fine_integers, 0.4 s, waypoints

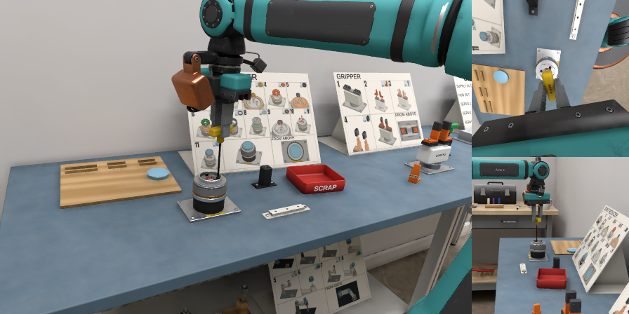R 475 137 1042, 0 0 -100, -97 -25 0, 17. Camera -116 491 1258, 77 -52 -37, -53 -84 8
47546,13692,104209,24834,-19186,-40,1700

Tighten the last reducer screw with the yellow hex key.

47690,13646,104197,12643,-28768,62,860
